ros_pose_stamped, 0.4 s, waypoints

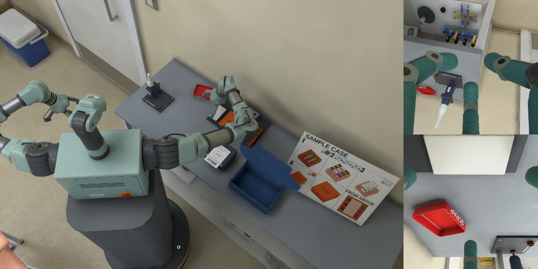R 509 -436 70, 19 20 -96, -31 94 14, 122, tips 0 -69 146, 60 35 147, -60 34 147. L 422 236 184, 12 -40 -91, 19 91 -38, 33, tips 0 25 147, 21 -12 146, -21 -12 146. Base. Camera -481 -303 1533, 49 -3 -87, -6 -100 1
right_pose: {position: {x: 0.5095, y: -0.4357, z: 0.0704}, orientation: {x: -0.149, y: 0.979, z: 0.086, w: 0.109}}
right_gripper: {position: 0.1218}
right_thumb: {thumb_x: 0.0000, thumb_y: -0.0686, thumb_z: 0.1465}
right_index: {index_x: 0.0597, index_y: 0.0346, index_z: 0.1467}
right_middle: {middle_x: -0.0599, middle_y: 0.0344, middle_z: 0.1466}
left_pose: {position: {x: 0.4221, y: 0.2361, z: 0.1839}, orientation: {x: 0.079, y: 0.973, z: -0.201, w: 0.077}}
left_gripper: {position: 0.0333}
left_thumb: {thumb_x: 0.0000, thumb_y: 0.0250, thumb_z: 0.1468}
left_index: {index_x: 0.0213, index_y: -0.0122, index_z: 0.1464}
left_middle: {middle_x: -0.0212, middle_y: -0.0121, middle_z: 0.1464}
base: {forward: 0.0000, left: 0.0000, turn_left: 0.000}

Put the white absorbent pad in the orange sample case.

right_pose: {position: {x: 0.5110, y: -0.4378, z: 0.0296}, orientation: {x: -0.150, y: 0.979, z: 0.086, w: 0.110}}
right_gripper: {position: 0.1223}
right_thumb: {thumb_x: 0.0000, thumb_y: -0.0687, thumb_z: 0.1465}
right_index: {index_x: 0.0600, index_y: 0.0349, index_z: 0.1467}
right_middle: {middle_x: -0.0599, middle_y: 0.0350, middle_z: 0.1465}
left_pose: {position: {x: 0.4225, y: 0.2362, z: 0.1837}, orientation: {x: 0.079, y: 0.973, z: -0.201, w: 0.077}}
left_gripper: {position: 0.0335}
left_thumb: {thumb_x: 0.0000, thumb_y: 0.0249, thumb_z: 0.1462}
left_index: {index_x: 0.0215, index_y: -0.0124, index_z: 0.1465}
left_middle: {middle_x: -0.0215, middle_y: -0.0124, middle_z: 0.1465}
